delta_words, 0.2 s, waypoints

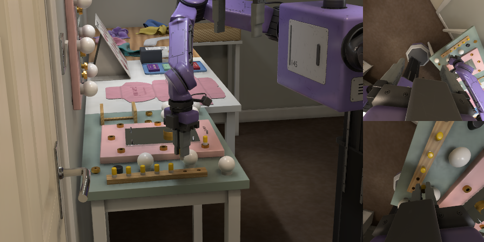R -11 590 1543, 0 100 0, -70 0 71, 13. L 121 208 1298, 0 100 0, -73 0 68, 94. Base. Camera 662, -1 31 95, 100 2 0

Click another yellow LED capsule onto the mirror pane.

R left 24 up 16 away 57 tipaway 0 close 13 L away 1 tipaway 0 B500500500
